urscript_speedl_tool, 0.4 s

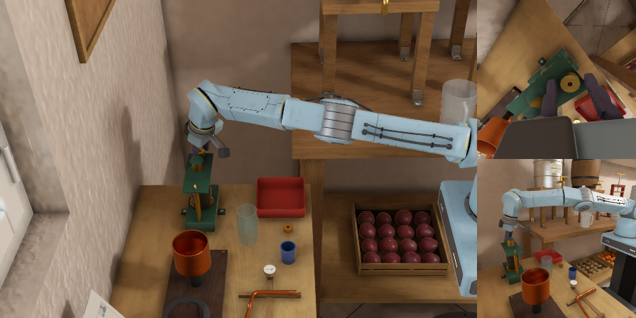R -176 1055 1350, -24 96 12, 56 4 83, 40. Camera 1224, -4 62 78, 100 6 0

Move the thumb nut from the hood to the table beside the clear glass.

speedl(in_tool([0.030, 0.009, -0.002, -0.05, 0.15, 1.69]), a=5)
rq_move(115)
